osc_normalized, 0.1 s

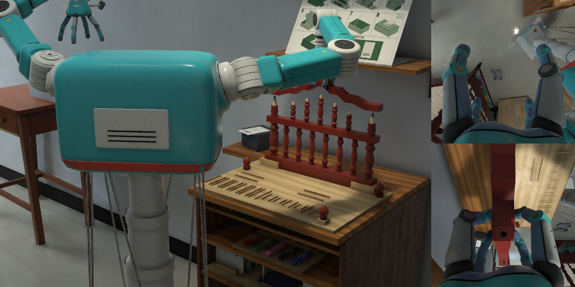R 476 -513 353, 0 0 -100, -17 99 0, 42, tips 0 -27 122, 28 0 122, 0 28 122, -28 0 122. L 440 312 504, 0 0 -100, 0 -100 0, 126, tips 0 73 123, 73 0 123, 0 -73 123, -73 0 123. Base. Camera -1501 -368 746, 95 11 -30, 11 -99 -1

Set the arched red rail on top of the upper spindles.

[0.000, 0.001, -0.010, 0.000, 0.000, 0.000, 0.57, 0.000, 0.000, 0.000, 0.000, 0.000, 0.000, 0.000, 0.000, 0.000, 0.000, 0.000, 0.000, 0.000, 0.000, 0.000, 0.000, 0.000, 0.000, -1.00, 0.000, 0.000, 0.000, 0.000, 0.000, 0.000, 0.000, 0.000, 0.000, 0.000, 0.000, 0.000, 0.000, 0.000, 0.000]
